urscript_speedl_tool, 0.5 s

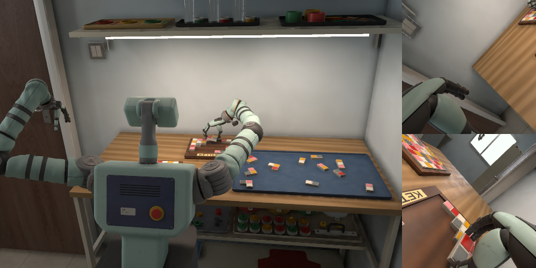R 29 753 1610, -18 98 2, -98 -18 12, 45, tips 13 11 104, 18 68 105, 3 68 105. L -588 551 1347, 0 100 0, -14 0 -99, 81, tips 13 10 103, 18 -89 104, 3 -90 105. Base. Camera 1643, -1 41 91, 100 3 0

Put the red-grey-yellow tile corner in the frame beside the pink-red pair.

speedl(in_tool([0.005, -0.004, 0.028, 0.00, -0.05, -0.03]), a=5) # right
rq_move(159) # right
set_thumb([0.000, 0.000, 0.000]) # right
set_index([0.000, 0.000, 0.000]) # right
set_middle([0.000, 0.000, 0.000]) # right
speedl(in_tool([0.000, 0.000, 0.000, 0.00, 0.00, 0.00]), a=5) # left
rq_move(0) # left
set_thumb([0.000, 0.000, 0.000]) # left
set_index([0.000, 0.000, 0.000]) # left
set_middle([0.000, 0.000, 0.000]) # left
set_base([0.000, 0.000, 0.000])
